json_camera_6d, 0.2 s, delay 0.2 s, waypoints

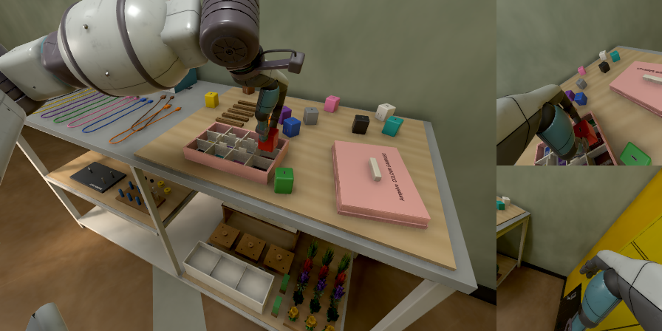R 704 154 16, 0 78 63, 64 -48 59, 119, tips 21 -14 152, 30 130 154, 6 130 155. L 47 -88 527, 1 76 65, -44 59 -68, 20, tips 21 -30 153, 23 -85 155, 9 -56 79. Base. Head 40 39. Camera 378, 0 -78 -63
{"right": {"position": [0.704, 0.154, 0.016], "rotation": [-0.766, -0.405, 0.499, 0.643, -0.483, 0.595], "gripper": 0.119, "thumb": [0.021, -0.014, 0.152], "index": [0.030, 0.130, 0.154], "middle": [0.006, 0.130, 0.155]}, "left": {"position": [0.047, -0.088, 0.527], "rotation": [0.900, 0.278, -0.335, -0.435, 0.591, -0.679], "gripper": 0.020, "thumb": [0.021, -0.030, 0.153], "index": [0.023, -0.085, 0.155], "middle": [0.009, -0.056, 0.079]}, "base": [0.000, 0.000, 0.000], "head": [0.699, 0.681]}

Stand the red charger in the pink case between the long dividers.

{"right": {"position": [0.704, 0.154, 0.016], "rotation": [-0.766, -0.405, 0.499, 0.643, -0.483, 0.595], "gripper": 0.119, "thumb": [0.021, -0.014, 0.152], "index": [0.030, 0.130, 0.154], "middle": [0.006, 0.130, 0.155]}, "left": {"position": [0.047, -0.078, 0.535], "rotation": [0.900, 0.276, -0.337, -0.435, 0.592, -0.678], "gripper": 0.004, "thumb": [0.023, -0.042, 0.151], "index": [0.024, -0.074, 0.152], "middle": [0.009, -0.056, 0.079]}, "base": [0.000, 0.000, -0.001], "head": [0.696, 0.682]}
